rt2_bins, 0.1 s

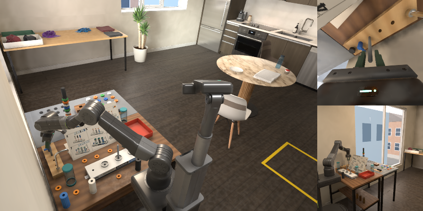R 638 485 135, 11 23 -97, -90 44 0, 27. Base. Camera -510 480 1141, 66 -50 -56, -55 -83 8

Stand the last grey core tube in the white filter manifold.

0 128 128 128 128 128 128 255 128 128 128
